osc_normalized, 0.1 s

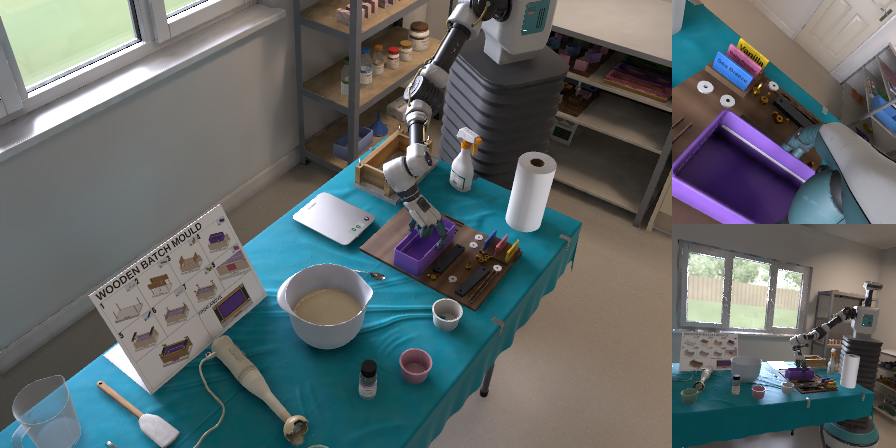R 467 -547 80, 0 0 -100, 86 52 0, 85, tips 15 -2 125, 24 98 125, 6 99 125, -10 41 62, -21 40 56. Base. Camera 1727 -1317 1434, -69 27 -67, 36 93 0

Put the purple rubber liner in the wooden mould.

[-0.001, 0.000, 0.004, 0.000, 0.000, 0.000, -0.43, 0.000, 0.000, 0.000, 0.000, 0.000, 0.000, 0.000, 0.000, 0.000, 0.000, 0.000, 0.000, 0.000, 0.000, 0.000, 0.000, 0.000, 0.000]
